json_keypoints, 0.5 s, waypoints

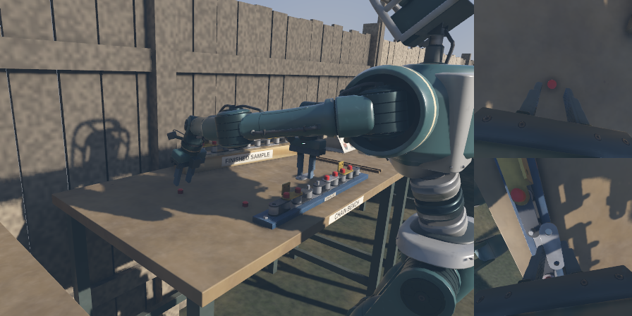R 371 -59 88, -1 -1 -100, 100 0 -1, 29. L 681 214 50, 36 -1 -93, -2 -100 1, 40. Base. Camera -188 912 417, 65 -72 -25, -74 -67 3
{"right": {"points": [371.4, -58.1, 208.2, 346.3, -58.9, 88.4, 395.3, -58.9, 88.1]}, "left": {"points": [638.3, 215.7, 161.8, 680.3, 184.0, 49.8, 681.7, 243.9, 49.5]}, "base": [0.0, 0.0, 0.000]}

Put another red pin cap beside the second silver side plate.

{"right": {"points": [344.0, -58.0, 205.8, 333.2, -58.8, 85.9, 353.6, -58.6, 85.8]}, "left": {"points": [646.5, 216.2, 139.7, 688.4, 184.5, 27.7, 690.0, 244.5, 27.4]}, "base": [0.1, 0.0, 0.000]}
